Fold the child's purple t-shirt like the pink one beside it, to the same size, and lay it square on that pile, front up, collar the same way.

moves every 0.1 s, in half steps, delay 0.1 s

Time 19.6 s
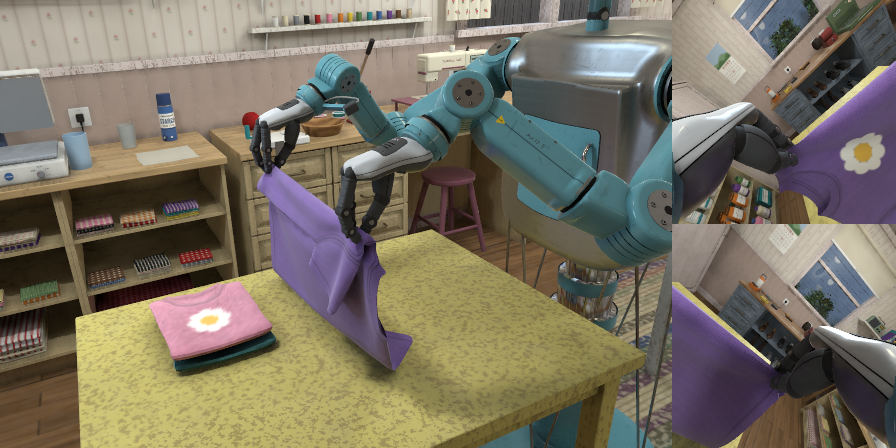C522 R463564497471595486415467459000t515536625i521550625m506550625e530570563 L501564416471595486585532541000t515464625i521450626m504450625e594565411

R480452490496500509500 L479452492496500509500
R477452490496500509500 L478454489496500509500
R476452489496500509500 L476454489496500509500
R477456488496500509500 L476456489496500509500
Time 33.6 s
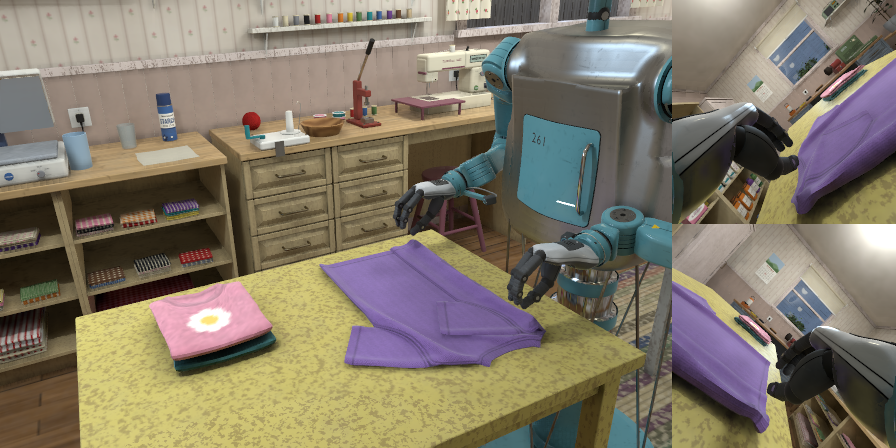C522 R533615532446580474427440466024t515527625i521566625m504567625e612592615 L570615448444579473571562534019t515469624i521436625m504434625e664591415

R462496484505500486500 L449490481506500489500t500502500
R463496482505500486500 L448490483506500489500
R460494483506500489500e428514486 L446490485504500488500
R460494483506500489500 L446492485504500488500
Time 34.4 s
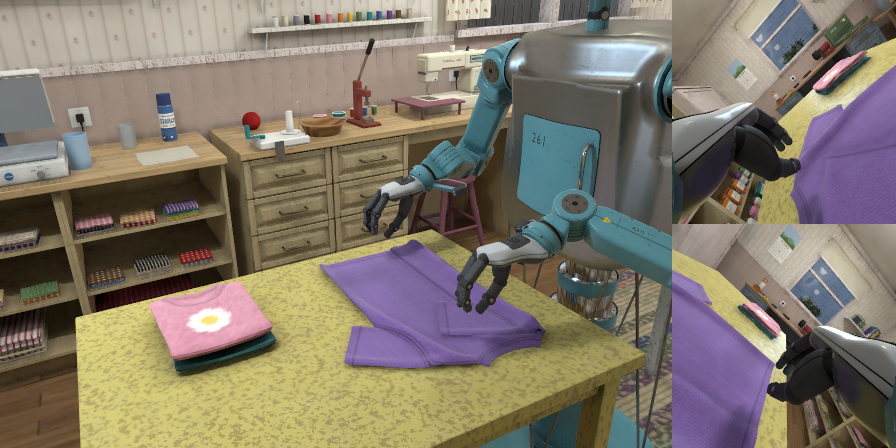C522 R517614524462591482418458462024t515527624i521566625m504567625e583598607 L548612441459589480580546538024t515472624i521434625m504434625e642594414

R464500485506500485500 L443498489506500485500
R464500485506500485500 L442500491508500483500
R465502483506500485500 L441500495508500483500
R465502483508500483500 L440500497508500483500
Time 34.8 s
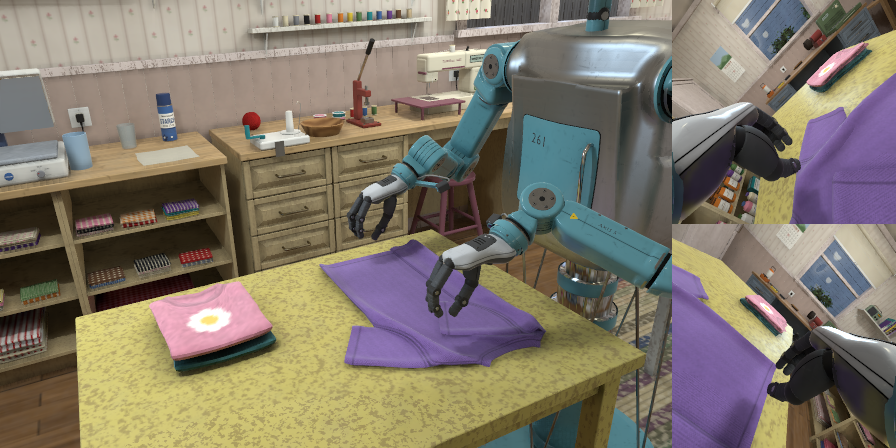C522 R510614522471595486414468460024t515527624i521566625m504567625e575599602 L537613439468593485585536539024t515472624i521434625m504434625e632594415

R464502485508500483500 L438502499509500482500e432484511
R464504485506500485500 L438504499509502482500
R466504485506500485500 L440506500508500483500
R468506486508500483500 L443506499508500483500
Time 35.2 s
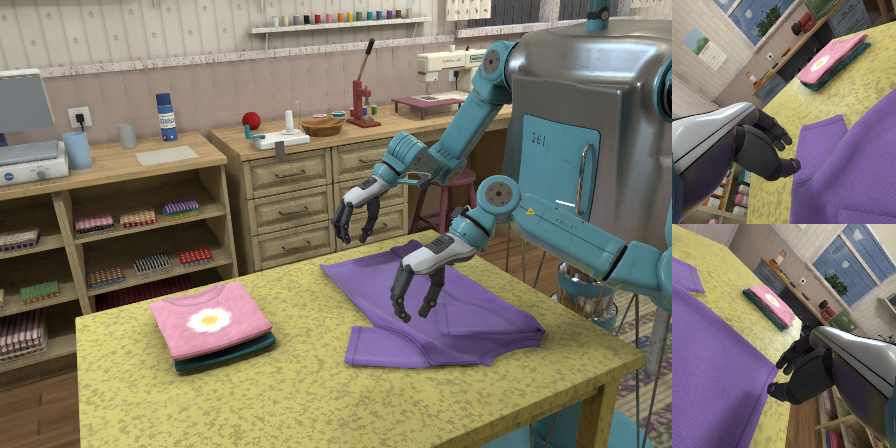C522 R503615518483598491411481459024t515527624i521566625m504567625e565598594 L524613439481598491589521541024t515472624i521434625m504434625e616591418

R470506487508502483500 L444506498508500483500
R472506487506500485500 L447508497506500485500
R474510488505500486500 L454510498507500488500
R474514491506500489500 L460514497506500489500
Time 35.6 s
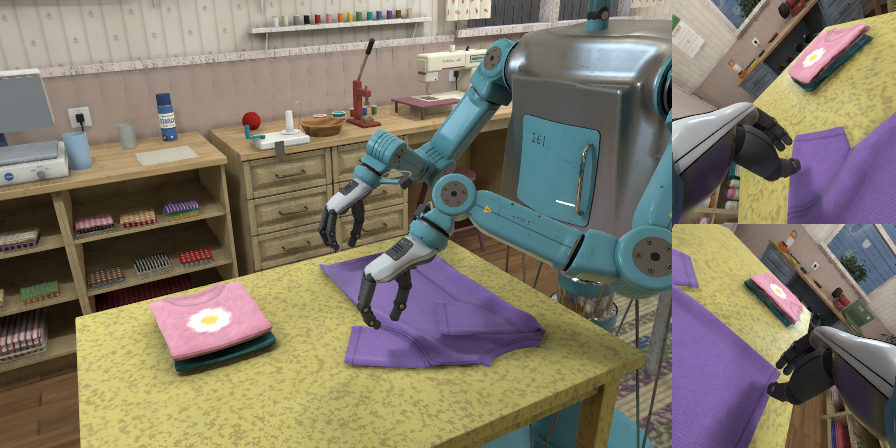C522 R496617515496600498409496458024t515527624i521566625m504567625e555595584 L511615439495600497591506542024t515472624i521434625m504434625e601585424

R477520490503500492500 L464522495504500491500
R482524491502500494500 L468528496503500492500
R485524494502500494500 L475528496504500495500
R488522496502500494500 L480526497502502497500
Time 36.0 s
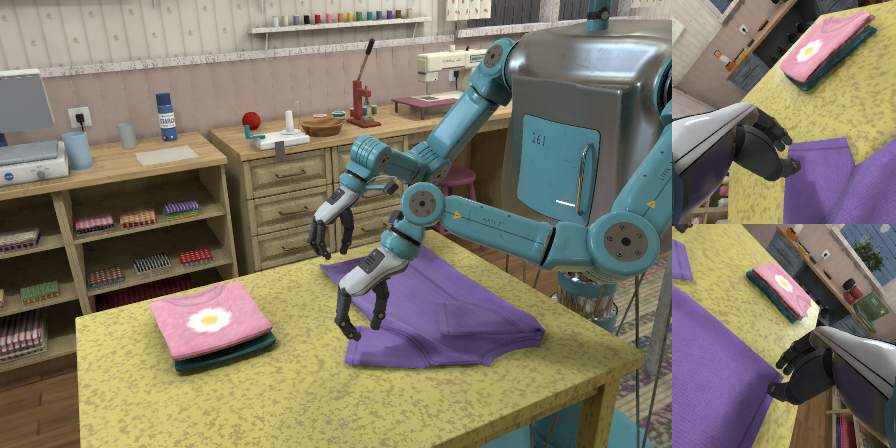C522 R492621513502600500409502458024t515527624i521566625m504567625e553594581 L504620438502600500591498542024t515472624i521434625m504434625e595582427

R491518496 L485520496501500498500
R494512498501500498500 L490514500501500498500
R497506500
hold
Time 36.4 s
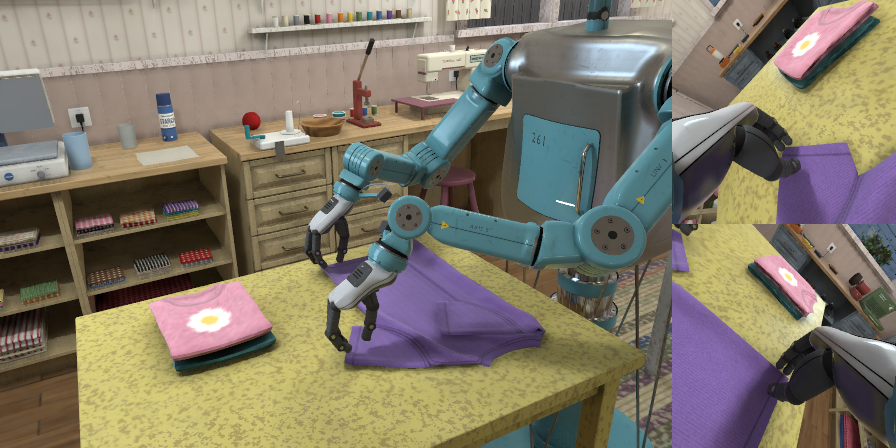C522 R490625512505600502409506458024t515527624i521566625m504567625e552594579 L501624438505600502591495542024t515472624i521434625m504434625e592581430

L500500500
R500500500
L500502500
R500506500500502503500 L502506501499500502500
R500510500499502504500 L500512503498500503500
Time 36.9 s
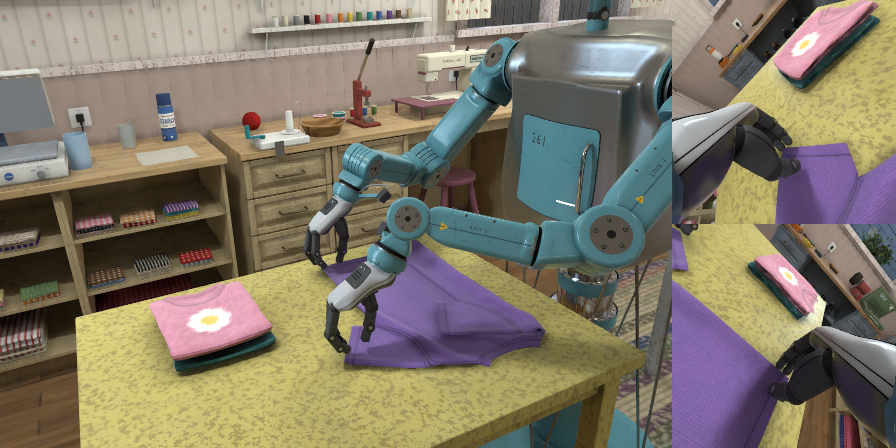C522 R490625512504600502409505459024t515527624i521566625m504567625e552594579 L501625438504600502591496542024t515472624i521434625m504434625e593581430

R502512501499500504500 L500514503498500503500
R502510501499500504500 L502514504498500503500
R502508501
R500504500499500502500 L500502500
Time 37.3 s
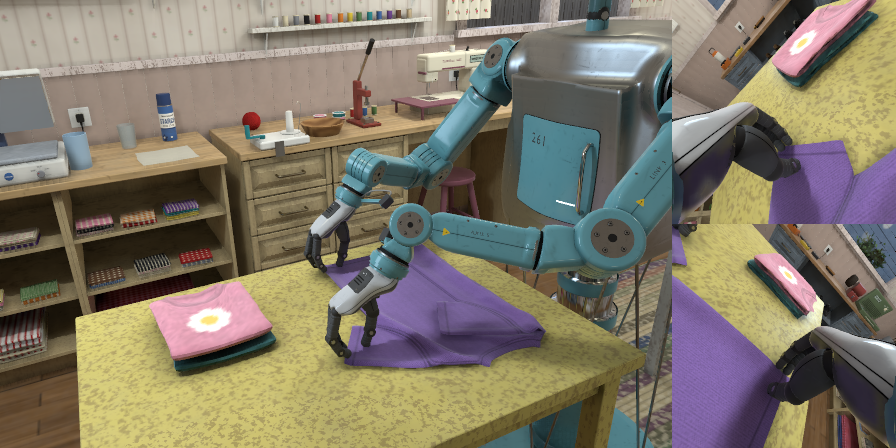C522 R490627513502600501409502459024t515527624i521566625m504567625e553595579 L501628438502600500591498542024t515472624i521434625m504434625e593583430

R500500500
hold
hold
R500502500 L500502500
R500504500 L500504500
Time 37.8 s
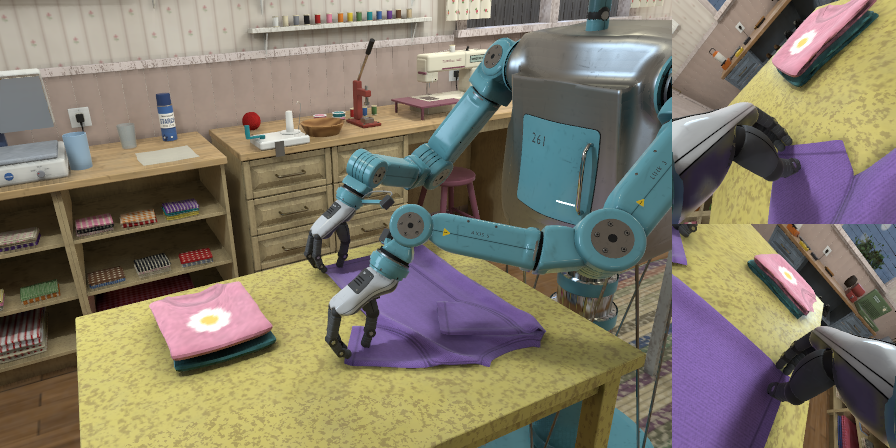C522 R490628513501600501409502459024t515527624i521566625m504567625e554595580 L501628438502600500591498542024t515472624i521434625m504434625e594583430

R500506500 L500508500
R500508500 L500508500
R500508500 L502508501
R500508500 L502508501
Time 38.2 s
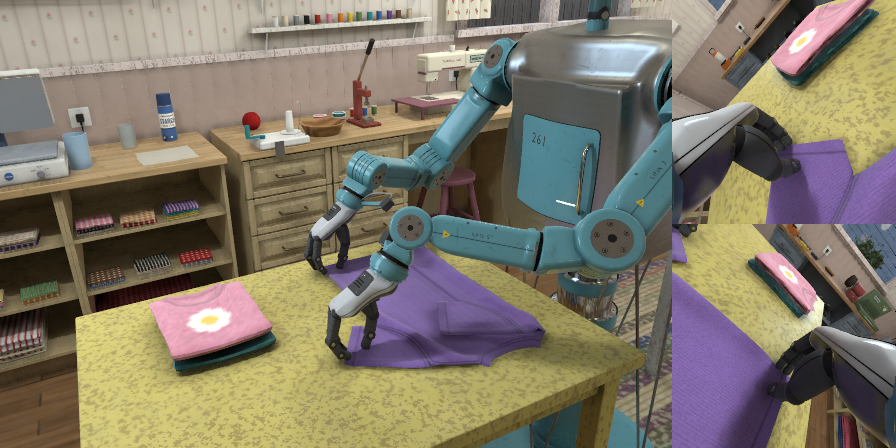C522 R490629513501600501409501459024t515527624i521566625m504566625e554595580 L501629438502600500591499542024t515472624i521434625m504434625e594583431

hold
R500508500 L500508500
hold
Lm500499501
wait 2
Rt500505500i500496500m500495500 L502508501t500495500i500505500m500504501
R503508502 L504508501
R503506502t500505500i500495500m500495500 L506510502t500495500i500506500m500505500
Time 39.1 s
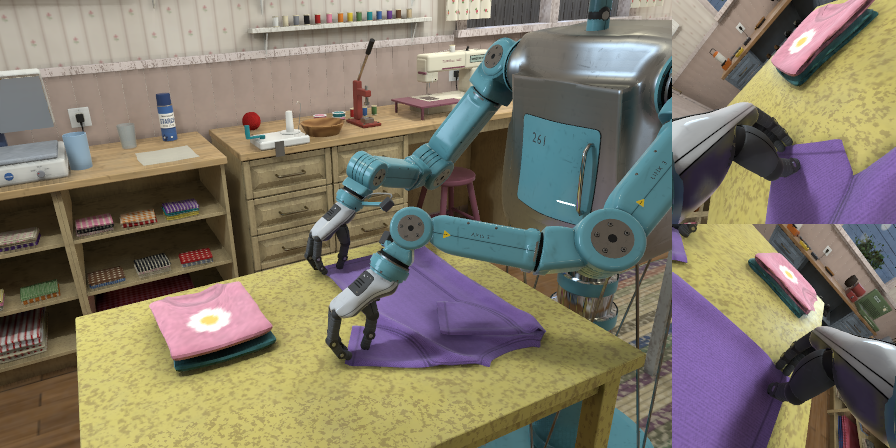C522 R491629513501600501409501459019t515529625i521563625m504563625e554595580 L501629438501600500591499542017t515470624i521438626m504438625e594583431

R503506502t500505500i500495500m500495500 L506510502t500495500i500506500m500505500
R503506502t500505500i500495500m500496500 L504508501i500506500m500504500
R505508504t500506500i500495500m500495500 L504508501t501495500i500506500m500504501
R503508502t500506500i500495500m500495500 L504508501t501495500i500506500m500504501
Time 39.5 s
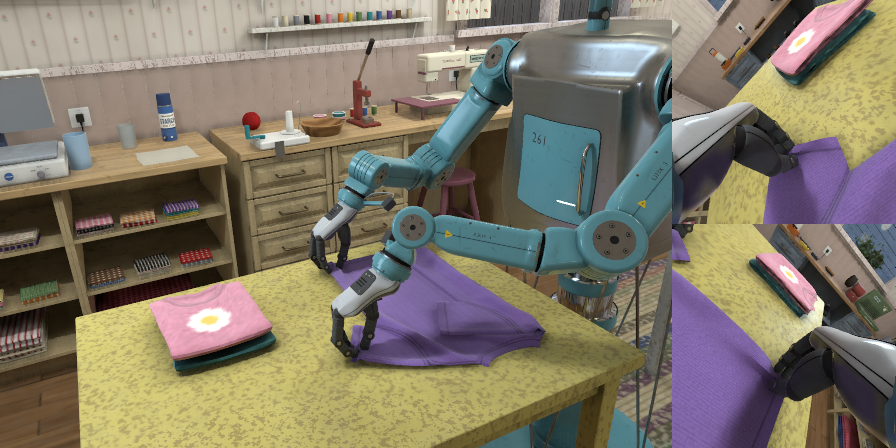C522 R492629513501600501409501459009t515533625i521558626m504557625e555596581 L502629439501600500591499542007t515466625i521444626m504443625e594584431

Rt500506500i500495500m500495500 Lt501495500i500506500m500504501
Rt501507499i500494500m500495500 L501510498t500495500i500507499m500505500
Rt501502499i500494499m500495500 Lt500494500i500506498m500505500
R499506502i500493498m500494499 Lt500497499m500505500
